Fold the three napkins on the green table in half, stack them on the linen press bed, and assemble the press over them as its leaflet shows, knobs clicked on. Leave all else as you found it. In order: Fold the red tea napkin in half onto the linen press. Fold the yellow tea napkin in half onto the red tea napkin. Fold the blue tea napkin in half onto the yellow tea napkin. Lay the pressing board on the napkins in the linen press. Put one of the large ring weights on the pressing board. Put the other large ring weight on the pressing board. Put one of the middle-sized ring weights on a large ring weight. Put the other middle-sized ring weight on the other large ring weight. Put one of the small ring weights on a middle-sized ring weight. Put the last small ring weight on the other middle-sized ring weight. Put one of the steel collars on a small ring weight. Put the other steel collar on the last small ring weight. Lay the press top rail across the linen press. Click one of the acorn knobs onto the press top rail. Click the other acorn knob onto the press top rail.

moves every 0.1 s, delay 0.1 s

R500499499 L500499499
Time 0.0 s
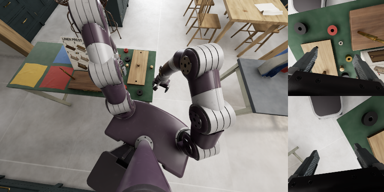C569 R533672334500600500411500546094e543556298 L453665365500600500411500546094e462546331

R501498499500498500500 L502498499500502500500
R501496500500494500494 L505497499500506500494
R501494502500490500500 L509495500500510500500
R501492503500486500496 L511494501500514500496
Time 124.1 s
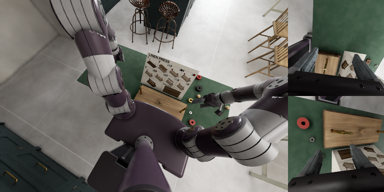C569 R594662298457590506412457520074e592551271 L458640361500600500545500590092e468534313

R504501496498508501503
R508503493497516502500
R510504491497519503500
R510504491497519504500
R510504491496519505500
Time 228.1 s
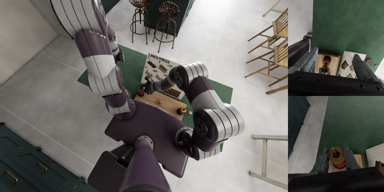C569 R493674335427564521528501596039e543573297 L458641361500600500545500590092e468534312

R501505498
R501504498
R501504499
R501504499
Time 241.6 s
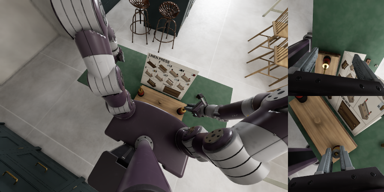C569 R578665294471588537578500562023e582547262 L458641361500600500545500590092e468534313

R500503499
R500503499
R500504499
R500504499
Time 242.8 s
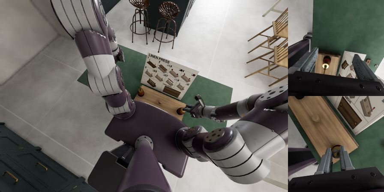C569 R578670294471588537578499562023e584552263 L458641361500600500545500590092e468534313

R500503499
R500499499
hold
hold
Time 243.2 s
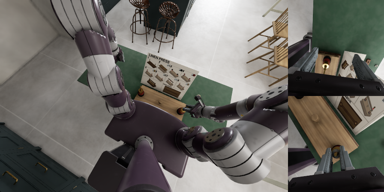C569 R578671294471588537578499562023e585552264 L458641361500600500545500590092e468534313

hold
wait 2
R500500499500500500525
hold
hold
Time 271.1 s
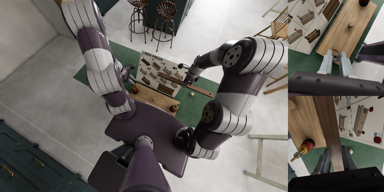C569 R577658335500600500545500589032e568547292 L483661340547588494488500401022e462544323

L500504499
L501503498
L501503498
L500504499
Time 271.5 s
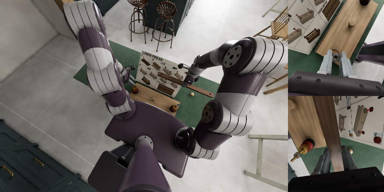C569 R577658335500600500545500589032e568547292 L483663340547588494488500401022e461545324

L500504499
L500504499
L500503499
L500503499
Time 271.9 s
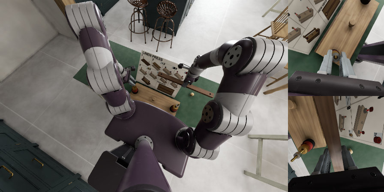C569 R577658335500600500545500589032e568547292 L483665340547588494488500401022e461547326

L500504499
L500504498
L500504498
L500503499
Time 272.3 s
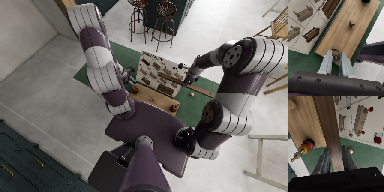C569 R577658335500600500545500589032e568547292 L483667340547588494488500401022e460548327

L500503499
L500504499
L500504499
L500504499
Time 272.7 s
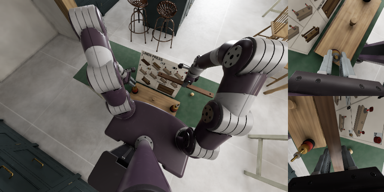C569 R577658335500600500545500589032e568547292 L483669340547588494488500401022e460550328

L500503499
L500503499
L500504498
L500504498
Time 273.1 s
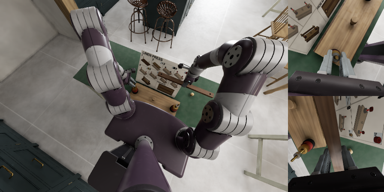C569 R577658335500600500545500589032e568547292 L483671340547588494488500401022e459552330

L500503499
L500502499
L500499499
hold
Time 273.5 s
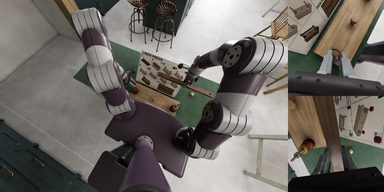C569 R577658336500600500545500589032e568547293 L483671340547588494488500401022e459553331

hold
hold
hold
hold
L501499499500500500520
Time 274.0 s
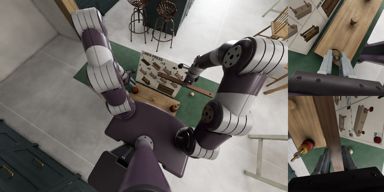C569 R577658335500600500545500589032e568547292 L483671340547588494488500401022e459552330

hold
hold
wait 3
L497493499
L493486499
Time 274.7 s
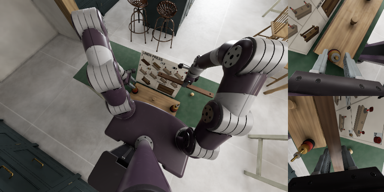C569 R577658335500600500545500589032e568547292 L483671340547588494488500401042e459552330

L488480499
L485477501
L482476503
L480479505
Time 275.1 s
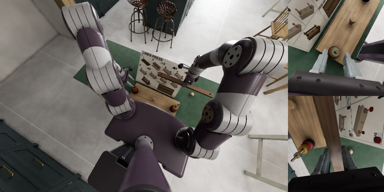C569 R577658335500600500545500589032e568547292 L479664340547588495488500401042e458547325

L477482507
L475485509
L474487509
L474489510
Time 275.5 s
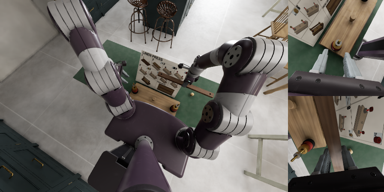C569 R577658335500600500545500589032e568547292 L469656344547588494488500401042e455543321

L479491507500500501500
L486494504
L493497502
hold
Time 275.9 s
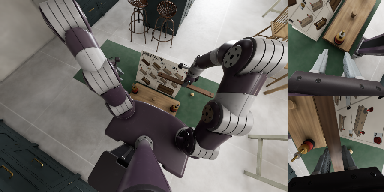C569 R577658335500600500545500589032e568547292 L461653347547588494488500401042e452542320

hold
hold
hold
R494499496
R487499495
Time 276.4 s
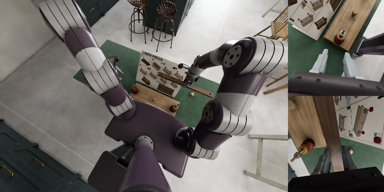C569 R577658335500600500545500589032e568547292 L460653348547588494488500401042e451542320

R479498493
R474498491
R472499490
R472499490
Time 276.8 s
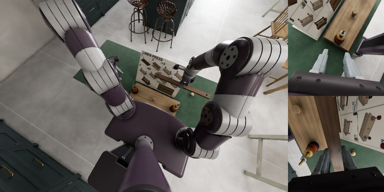C569 R569658333501600500546500589032e563545291 L460653348547588494488500401042e451542320

R472499489
R473498490
R472498490
R471499490
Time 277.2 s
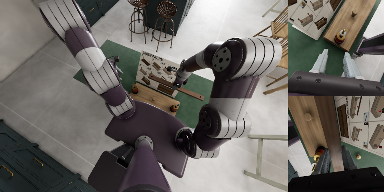C569 R557658330501600500545500589032e557544289 L460653348547588494488500401042e451542320

R472499490500501501500
R472499490
R472499490
R472499490500500500500
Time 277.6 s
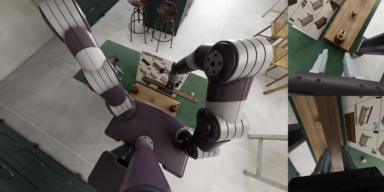C569 R545658326500600500546500589032e551543287 L460653348547588494488500401042e452542320

R472499490
R472499490
R472502491
R473505491
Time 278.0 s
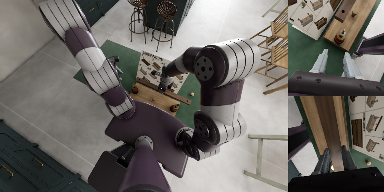C569 R533658322501600500546499589032e544543285 L460653348547588494488500401042e452542320

R479506493
R486505495
R494503497
hold
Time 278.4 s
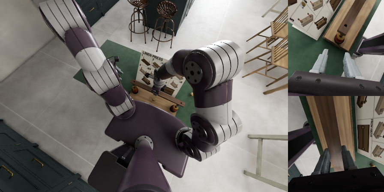C569 R524660320501600500546500589032e539545285 L460653348547588494488500401042e452542320

R501499499
hold
hold
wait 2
R501499499
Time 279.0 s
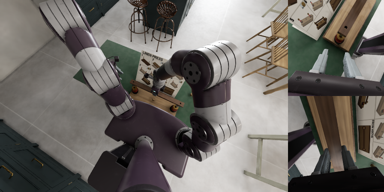C569 R524661320500600500546500589032e538545286 L460653348547588494488500401042e452542320

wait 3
R500499499
R500500499
R500501499
R500502499
R500503499
R501503499
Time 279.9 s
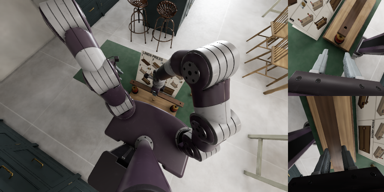C569 R523661320500600500546500589032e538545286 L460653348547588494488500401042e452542320

R501502499
R501502499
R500502499
R500502499
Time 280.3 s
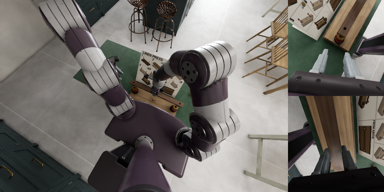C569 R523663320500600500546500589032e538546287 L460653348547588494488500401042e452542320

hold
hold
hold
R501500498
R501501498
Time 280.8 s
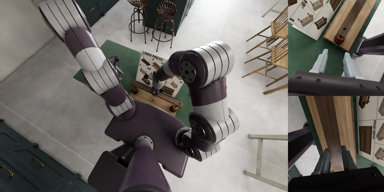C569 R523664320500600500546500589032e538547287 L460653348547588494488500401042e452542320

R501503499
R501503499
R501503499
R500504499
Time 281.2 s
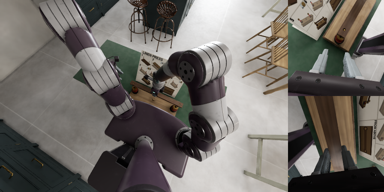C569 R523665320500600500546500589032e537548288 L460653348547588494488500401042e452542320

R500504499
R501503499
R501503499
R501504498
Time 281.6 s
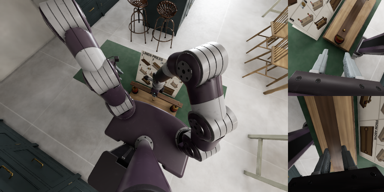C569 R523667320500600500546500589032e537549289 L460653348547588494488500401042e452542320

R500504498
R500503499
R501502499
hold
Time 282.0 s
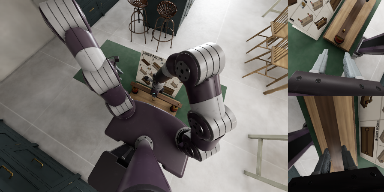C569 R523669320500600500546500589032e536550290 L460653348547588494488500401042e452542320

R501499499500500500500
hold
hold
hold
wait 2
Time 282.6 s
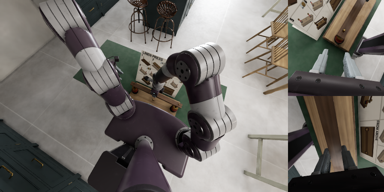C569 R523669320500600500546500589032e536550290 L460653348547588494488500401042e452542320

hold
hold
R501499499500500500525
hold
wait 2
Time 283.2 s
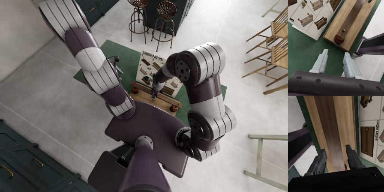C569 R523669320500600500546500589057e536550290 L460653348547588494488500401042e452542320

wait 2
R501489498 L497498499500498499500
R502478499 L492498500500496499500
R509468499500501500500 L488497501500493498500
R517464499500502500500 L485496501501491497500
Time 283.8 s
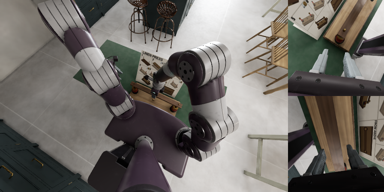C569 R524664320500600500546500589057e538547288 L458653348548588496491500400042e450542320

R530473500500505500500 L484496501501491497500
R542486500499508499500 L483496501500491497500
R549495501499509499500 L483497502500491497500
R550498501500509499500 L483497503500490497500
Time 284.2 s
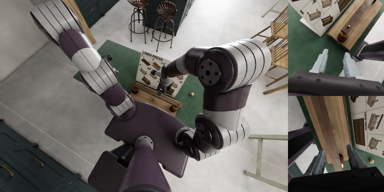C569 R535654320500600500552500585057e546540282 L452651349552585502504501400042e446543319

R548500501500509499500 L484497503500491497500
R549500500500509499500 L484496502500491497500
R550500500500509499500 L487497501501493498500
R550501501500508499500 L491498500501495499500
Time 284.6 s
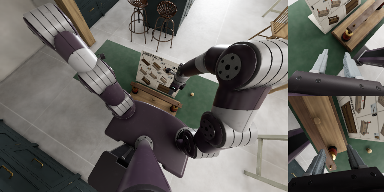C569 R555654321499600500563500578057e557539281 L445650350555583509517500401042e440545317

R549504503500508499500 L496498500
R548507505500508499500 L499499500500499500500
R546511507500508499500 L501499499
R545514509500507499500
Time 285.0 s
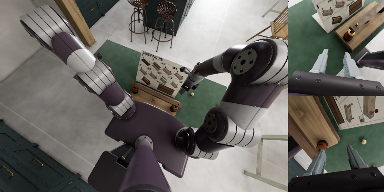C569 R574655322499600500572501570057e567541284 L442650351556582513522500402042e439546317

R545517510500507499500
R544518511500507499500
R544519511500506499500
R543519511500506499500
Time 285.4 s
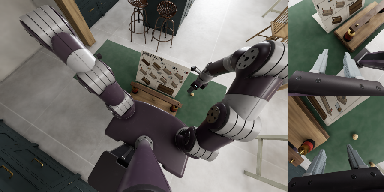C569 R593662327499600500578501562057e578548290 L442650351556582513522500402042e439545316

R540523511501506499500
R536528510501506498500
R527536508
R518542507501502499500
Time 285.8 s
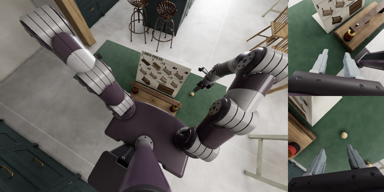C569 R609671332499600499583501555057e588559296 L442650351556582513522500402042e438545316

R511546505
R507545505
R504538503
R503527501
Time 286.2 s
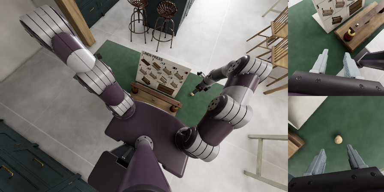C569 R614689335500600499584501554057e595574302 L442650351556582513522500402042e438545316

R502513500
R501504499
hold
hold
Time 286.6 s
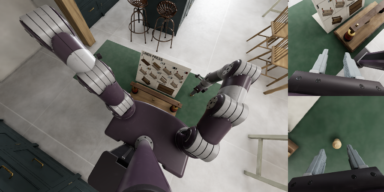C569 R615696335500600500584500554057e596580304 L442650351556582513522500402042e438545316

R501504500500500500495 L500499499
R502509500
R502512499
R502512499
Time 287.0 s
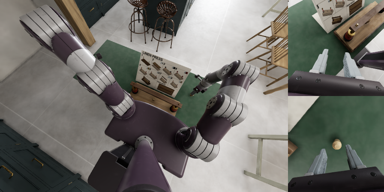C569 R615698336500600500584500554052e596582305 L442650351556582513522500402042e438545316

R501514499
R501517499
R500519499
R500518499
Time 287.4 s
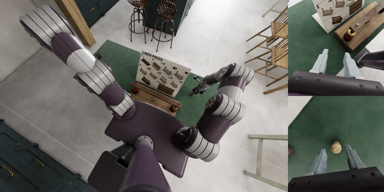C569 R616705336500600500584500554052e597587306 L442650351556582513522500402042e438545316

R500516499
R501512499
R500506498
hold
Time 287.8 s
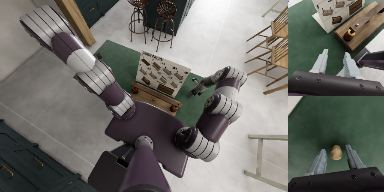C569 R616712336500600499584500554052e598594307 L442650351556582513522500402042e438545316

R500500499
hold
R500499499500500500460
R500499499500500500460
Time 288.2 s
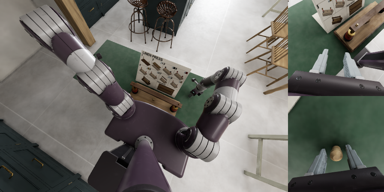C569 R616712336500600500584500554052e598594307 L442650351556582513522500402042e438545316

R500499499500500500461
hold
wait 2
R500488499
R500475498
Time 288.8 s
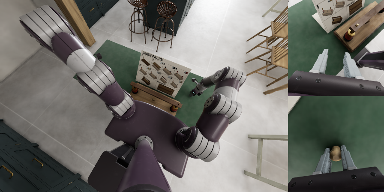C569 R616712336500600500584500554029e598594307 L442650351556582513522500402042e438545316

R498460497
R495452495
R491448493
R488449490
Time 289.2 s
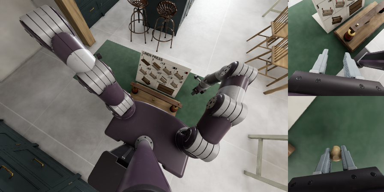C569 R615698335501600501584499554029e596581304 L442650351556582513522500402042e438545316

R486451489
R484452488499499501500
R477454488499498501500
R470460487499497501500
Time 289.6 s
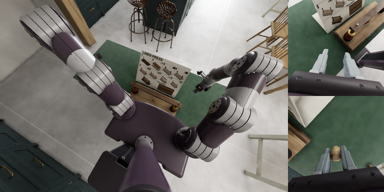C569 R609677331501600501584499554029e589562297 L442650351556582513522500402042e438545316

R462465488500495501500
R458471488500494501500
R455473488499494501500
R454474488499494501500
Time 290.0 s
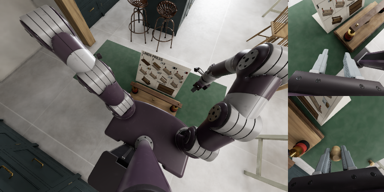C569 R595663326501600501581499559029e578549289 L442650351556582513522500402042e439545316

R453477490499494501500
R452480492499493501500
R451486498500493501500
R449492503500493501500
